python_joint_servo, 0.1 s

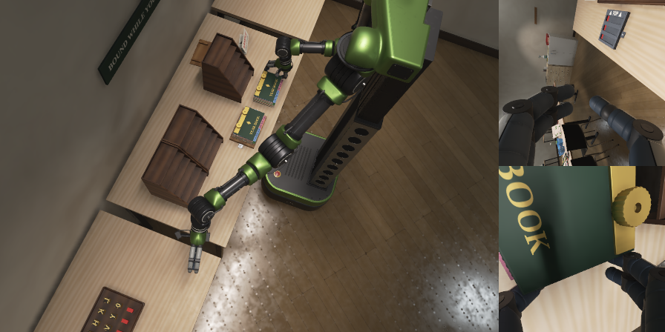R joints -12 -15 95 5 -97 17, 365 -166 35, 38 -4 -93, 92 -8 38, 55, tips 0 -37 145, 12 35 146, -12 35 147. L joints 59 39 54 -18 -71 47, 359 924 300, -19 91 -37, 13 -35 -93, 18, tips 0 18 146, 12 -17 147, -12 -17 147. Torso joints 836. Base. Camera 225 1012 1723, 5 -35 -94, -94 -33 7
right.servo_j([-0.213, -0.258, 1.653, 0.086, -1.691, 0.305])
right.gripper.move(0.055)
right.move_thumb(0.000, -0.037, 0.145)
right.move_index(0.012, 0.035, 0.146)
right.move_middle(-0.012, 0.035, 0.147)
left.servo_j([1.036, 0.677, 0.949, -0.313, -1.240, 0.821])
left.gripper.move(0.018)
left.move_thumb(0.000, 0.018, 0.146)
left.move_index(0.012, -0.017, 0.147)
left.move_middle(-0.012, -0.017, 0.147)
torso.move(0.836)
base.move(0.000, 0.000, 0.000)

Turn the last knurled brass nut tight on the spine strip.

right.servo_j([-0.195, -0.260, 1.659, 0.086, -1.698, 0.286])
right.move_thumb(0.000, -0.038, 0.145)
right.move_index(0.012, 0.034, 0.146)
right.move_middle(-0.012, 0.036, 0.146)
